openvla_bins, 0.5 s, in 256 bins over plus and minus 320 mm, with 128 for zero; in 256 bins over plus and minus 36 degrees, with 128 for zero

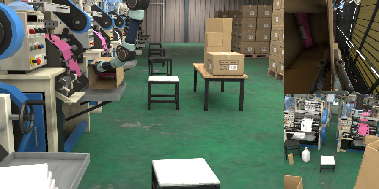R -302 -253 2759, 10 -26 96, -1 -97 -26, 4. Base. Camera 1017, 0 -98 -20

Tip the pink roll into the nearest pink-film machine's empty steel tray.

127 132 121 148 128 128 0 128 128 128
